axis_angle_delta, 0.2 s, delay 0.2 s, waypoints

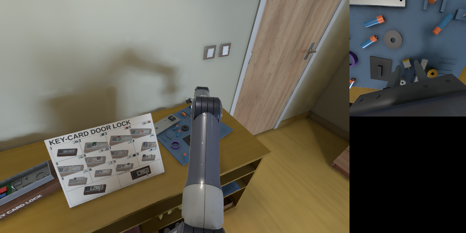R 554 -419 53, 0 1 -100, 48 -88 -1, 36. Base. Camera 13 105 734, 64 -42 -64, -55 -83 0

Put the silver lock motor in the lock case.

position: 0.0 0.0 -0.3; rotation: -0.77 -0.62 -0.17 0.3
base: 0.0 -0.1 0.0
